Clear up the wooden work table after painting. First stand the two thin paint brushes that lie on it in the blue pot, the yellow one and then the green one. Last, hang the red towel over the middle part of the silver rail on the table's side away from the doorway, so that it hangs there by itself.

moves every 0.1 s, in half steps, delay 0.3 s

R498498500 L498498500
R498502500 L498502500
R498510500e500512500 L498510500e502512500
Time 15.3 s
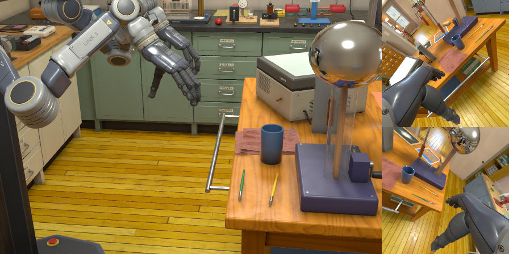C524 R495605539500600500594500466096t515488623i521606624m504606625r487607622l472604602e418595506 L494618638500600500406500534096t515512623i521394624m504394625r487393622l472396602e438617698

R496522499e500524500 L498522500e502524500
R498532500e500534500 L498532500e502534500
R498542500e500542500 L498540500e498540498
R498550500e498548502 L498550500e492548497
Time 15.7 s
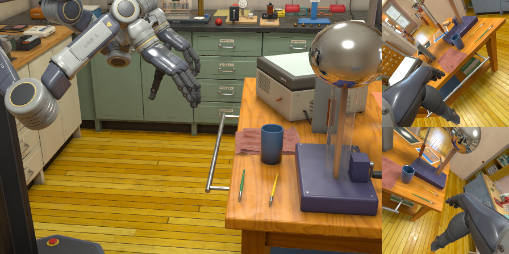C524 R495607539500600500594500466096t515488623i521606624m504606625r487607622l472604602e418596506 L494620638500600500406500534096t515512623i521394624m504394625r487393622l472396602e438618698

R498544500e498544500 L496546499e496544499
R496540499e500542500 L496540499e500542500
R496540499e500542500 L498538500e502540498
R498538500e500540500 L498536500e502538498
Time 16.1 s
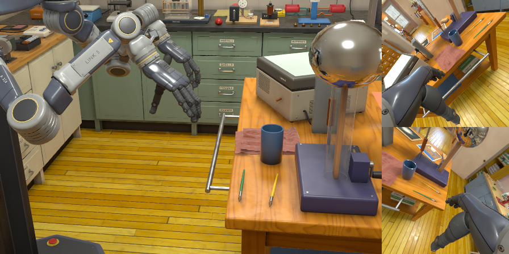C524 R495617539500600500594500466096t515488623i521606624m504606625r487607622l472604602e418605506 L494630638500600500406500534096t515512623i521394624m504394625r487393622l472396602e437628697

R498536500e500538500 L498536500e502538500
R498536500e502538500 L498536500e502538500
R498538500e500540500 L498538500e502540500
R498538500e500540500 L498540500e502540500
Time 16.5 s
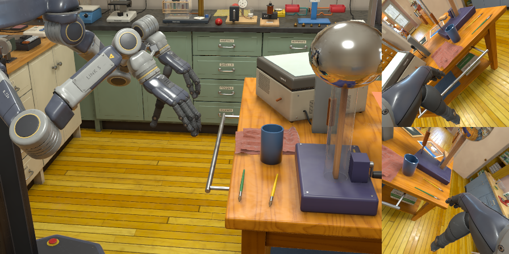C524 R495627539500600500594500466096t515488623i521606624m504606625r487607622l472604602e417616506 L494640638500600500406500534096t515512623i521394624m504394625r487393622l472396602e437639697

R498540500e500540500 L498540500e502540500
R498538500e500540500 L498538500e502540500
R498536500e502540500 L498536500e502538498
R498538500e500540500 L498538500e502540498
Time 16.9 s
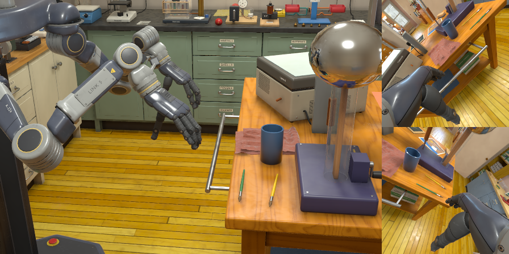C524 R495636539500600500594500466096t515488623i521606624m504606625r487607622l472604602e418625506 L494649638500600500406500534096t515512623i521394624m504394625r487393622l472396602e437648697

R496540499e500542500 L498540500e500540500
R496538499e500540500 L498538500e502540500
R498536500e502538500 L498536500e504538501
R498532500e504536501 L498532500e508534501
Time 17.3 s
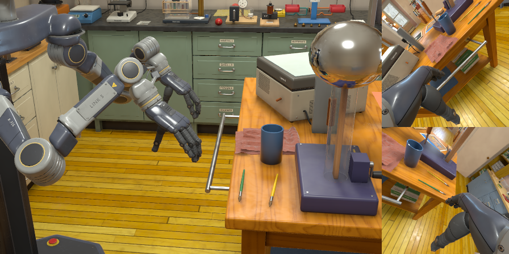C524 R495644539500600500594500466096t515488623i521606624m504606625r487607622l472604602e418632506 L494657638500600500406500534096t515512623i521394624m504394625r487393622l472396602e437655697

R498522500e504528501 L498522500e510526502
R498510500 L498510500e506514499
hold
hold
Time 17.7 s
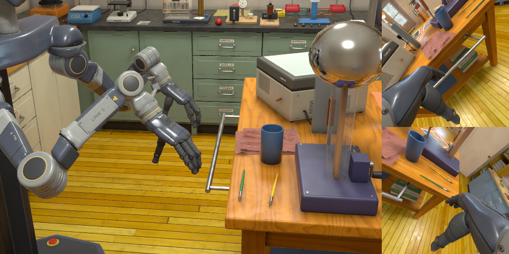C524 R495652539500600500594500466096t515488623i521606624m504606625r487607622l472604602e418641506 L494665638500600500406500534096t515512623i521394624m504394625r487393622l472396602e438663698

hold
hold
Rt500501500i500499500m500499500r500499500l500499500
Rt502511501i501500500m500486501r500491501l500491505
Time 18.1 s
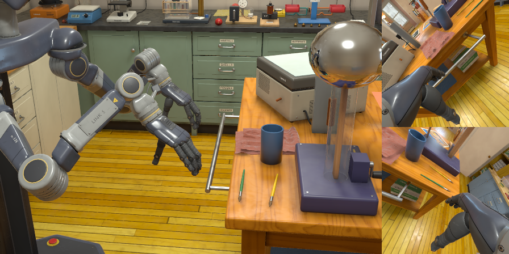C524 R495652539500600500594500466096t515488623i521606624m504606625r487607622l472604602e418642506 L494666638500600500406500534096t515512623i521394624m504394625r487393622l472396602e439665698

Rt504521503i501493502m500484501r500485503l499487506
Rt504534502i500491502m500484500r500486502l499488505
Rt503532500i500493502m500487499r500489500l499498501
Rt503529498i500495501
Rt503525496i500496500r500495499
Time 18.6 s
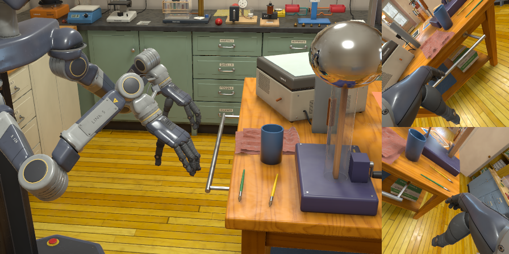C524 R495652539500600500594500466085t517499625i522604625m504594626r487598623l471596607e418642506 L494666638500600500406500534096t515512623i521394624m504394625r487393622l472396602e438665698

Rt502516497i500498500r500495498l500501499
Ri500497500
Ri500496500l500497501
Rl501494501
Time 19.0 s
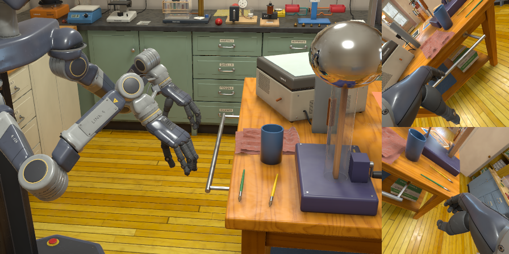C524 R495652539500600500594500466035t521538624i522594627m504582625r488586623l470593608e418642506 L494666638500600500406500534096t515512623i521394624m504394625r487393622l472396602e438665698

Ri500496500
Ri499496500l501496501
Ri499496499l501497500
Ri500497499
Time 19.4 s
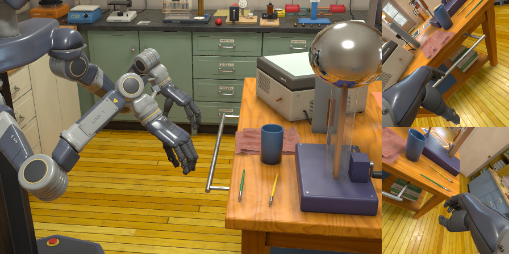C524 R495652539500600500594500466025t522546622i522589627m504582625r488582621l471588609e418642506 L494666638500600500406500534096t515512623i521394624m504394625r487393622l472396602e438665698

Ri500497499
R496498499i500497499
hold
hold
hold
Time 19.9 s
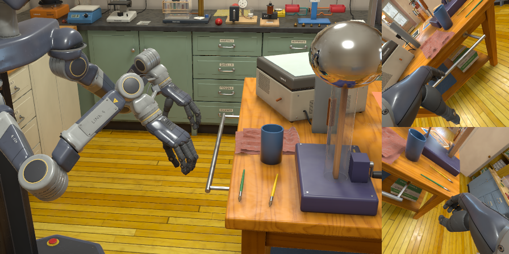C524 R495652539500600500594500466021t522546622i521583626m504582625r488582621l472584609e418642506 L494666638500600500406500534096t515512623i521394624m504394625r487393622l472396602e438665698

Rt497512494i500509500m500491501r500490501l499487501
Rm499491501r497490501l499486501
Rm500486496r499485497l499486500
Rm501486495r500486496l501487499
Rm501486494r502486496l502487498
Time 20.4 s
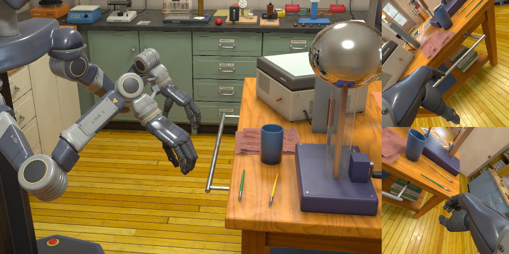C524 R495652538500600500594500466018t521549621i521584625m504579626r488580622l472580609e418642506 L494666638500600500406500534096t515512623i521394624m504394625r487393622l472396602e438665698

Rm501487493r502487495l503488497
Rm500488493r502487494l504489496
Rm500488492r501488493l505489495
Rm500489492r501489492l504490495
